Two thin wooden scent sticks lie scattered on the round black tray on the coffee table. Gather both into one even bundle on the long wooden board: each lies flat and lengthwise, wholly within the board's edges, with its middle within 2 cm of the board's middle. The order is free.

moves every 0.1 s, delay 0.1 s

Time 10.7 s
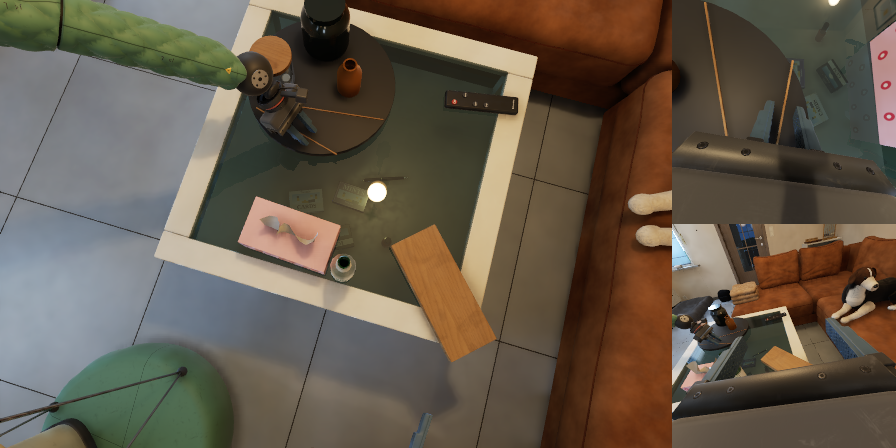C578 R547653211540519590592492461110e504639037 L484743355551581469448500414028e359619350

L499504499
L499504500
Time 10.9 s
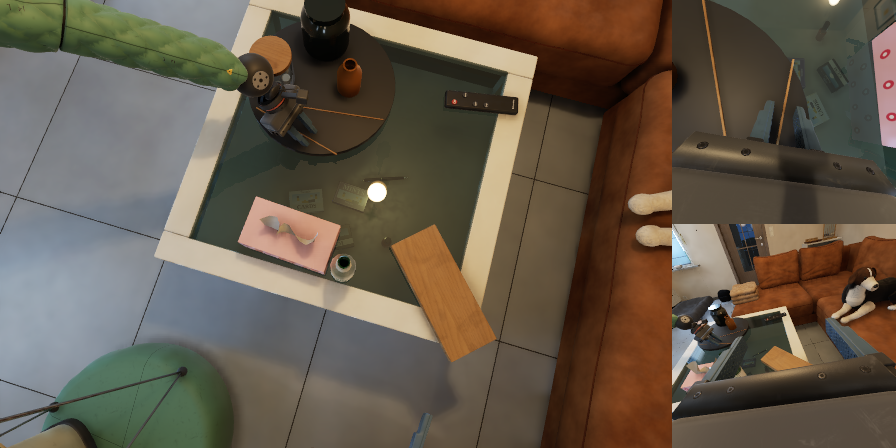C578 R547653211540519590592492461110e504639037 L484744355551581469448500414028e360620350

L499498500
hold
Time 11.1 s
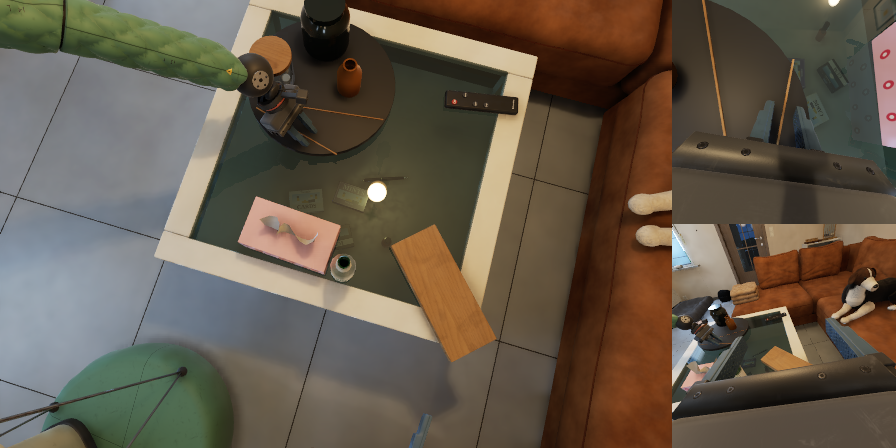C578 R547653211540519590592492460110e504639037 L484744355551581469448500414028e359620350

hold
hold
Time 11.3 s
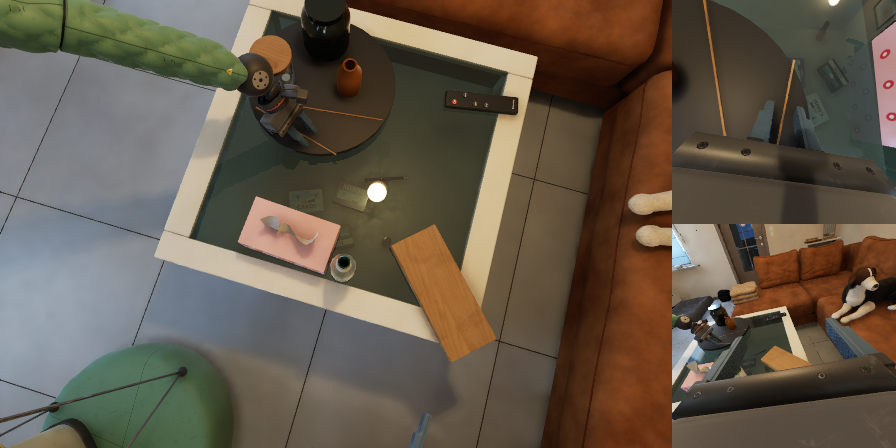C578 R547653211540519590592492461110e504639037 L484744355551581469448500414028e359620350

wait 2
L499498499500500500472
hold
